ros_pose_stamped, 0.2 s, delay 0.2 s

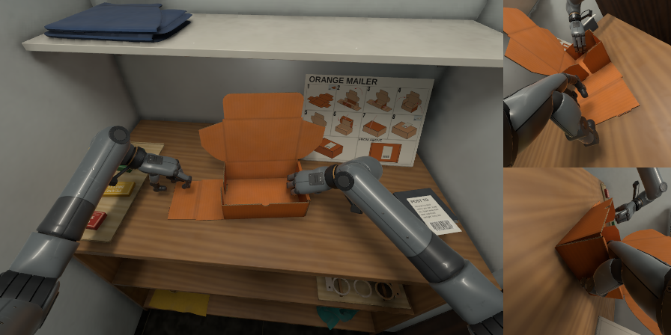R 586 -158 25, 52 3 -85, -3 100 1, 4, tips 16 40 122, 25 60 124, 6 61 124, -14 63 120. L 582 239 40, 3 -12 -99, -17 98 -13, 30, tips 17 -14 108, 27 -78 109, 6 -44 75, -13 -40 67. Base. Head 0 46. Camera 129 0 597, 70 0 -72, 0 -100 0
right_pose: {position: {x: 0.5857, y: -0.1584, z: 0.0254}, orientation: {x: -0.011, y: 0.963, z: 0.010, w: 0.269}}
right_gripper: {position: 0.0038}
right_thumb: {thumb_x: 0.0160, thumb_y: 0.0397, thumb_z: 0.1217}
right_index: {index_x: 0.0247, index_y: 0.0595, index_z: 0.1236}
right_middle: {middle_x: 0.0056, middle_y: 0.0605, middle_z: 0.1240}
right_ring: {ring_x: -0.0140, ring_y: 0.0630, ring_z: 0.1198}
left_pose: {position: {x: 0.5823, y: 0.2391, z: 0.0404}, orientation: {x: -0.088, y: 0.994, z: -0.063, w: 0.008}}
left_gripper: {position: 0.0299}
left_thumb: {thumb_x: 0.0173, thumb_y: -0.0145, thumb_z: 0.1079}
left_index: {index_x: 0.0268, index_y: -0.0780, index_z: 0.1091}
left_middle: {middle_x: 0.0056, middle_y: -0.0438, middle_z: 0.0752}
left_ring: {ring_x: -0.0131, ring_y: -0.0401, ring_z: 0.0672}
base: {forward: 0.0000, left: 0.0000, turn_left: 0.000}
head: {pan: -0.001, tilt: 0.799}

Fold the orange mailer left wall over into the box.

right_pose: {position: {x: 0.5855, y: -0.1602, z: 0.0107}, orientation: {x: -0.012, y: 0.964, z: 0.008, w: 0.264}}
right_gripper: {position: 0.0000}
right_thumb: {thumb_x: 0.0198, thumb_y: 0.0579, thumb_z: 0.1137}
right_index: {index_x: 0.0237, index_y: 0.0465, index_z: 0.1186}
right_middle: {middle_x: 0.0056, middle_y: 0.0550, middle_z: 0.1218}
right_ring: {ring_x: -0.0143, ring_y: 0.0628, ring_z: 0.1198}
left_pose: {position: {x: 0.5713, y: 0.2382, z: 0.0093}, orientation: {x: -0.104, y: 0.991, z: -0.088, w: 0.012}}
left_gripper: {position: 0.0301}
left_thumb: {thumb_x: 0.0169, thumb_y: -0.0142, thumb_z: 0.1080}
left_index: {index_x: 0.0268, index_y: -0.0779, index_z: 0.1085}
left_middle: {middle_x: 0.0056, middle_y: -0.0440, middle_z: 0.0756}
left_ring: {ring_x: -0.0131, ring_y: -0.0403, ring_z: 0.0676}
